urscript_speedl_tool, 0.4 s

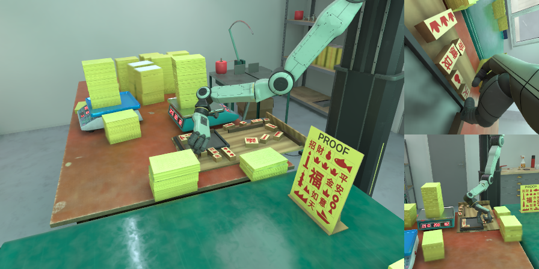R -68 616 1091, -53 83 -18, 32 0 -95, 16, tips 22 31 129, 23 81 131, 8 53 90, -13 48 80. Base. Camera 1439, -2 44 90, 100 4 0

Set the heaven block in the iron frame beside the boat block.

speedl(in_tool([0.025, 0.001, 0.036, -0.01, -0.01, 0.00]), a=5)
rq_move(218)
set_thumb([0.000, 0.000, 0.000])
set_index([0.000, 0.000, 0.000])
set_middle([0.000, 0.000, 0.000])
set_ring([0.000, 0.000, 0.000])
set_base([0.000, 0.000, 0.000])
